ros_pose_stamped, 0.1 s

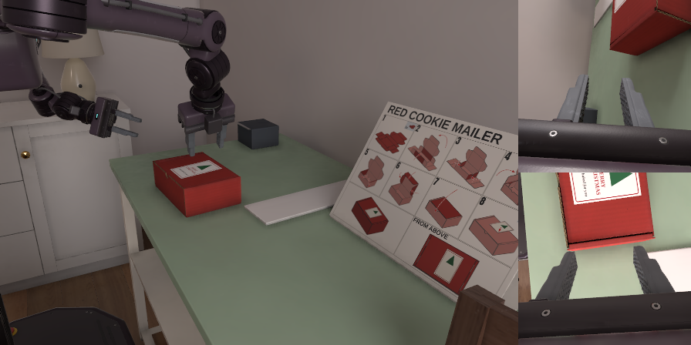R 423 -291 180, 13 44 -89, 99 -5 12, 60. L 363 77 146, 74 -61 -27, -34 0 -94, 33. Base. Camera 56 -1140 475, 48 80 -37, 86 -51 0
right_pose: {position: {x: 0.4232, y: -0.2906, z: 0.1801}, orientation: {x: -0.696, y: -0.677, z: -0.209, w: 0.117}}
right_gripper: {position: 0.0597}
left_pose: {position: {x: 0.3634, y: 0.0772, z: 0.1459}, orientation: {x: -0.417, y: 0.679, z: -0.571, w: 0.196}}
left_gripper: {position: 0.0330}
base: {forward: 0.0000, left: 0.0000, turn_left: 0.000}

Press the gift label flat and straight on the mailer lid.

right_pose: {position: {x: 0.4223, y: -0.2997, z: 0.1844}, orientation: {x: -0.696, y: -0.679, z: -0.206, w: 0.112}}
left_pose: {position: {x: 0.3630, y: 0.0769, z: 0.1461}, orientation: {x: -0.417, y: 0.679, z: -0.572, w: 0.197}}
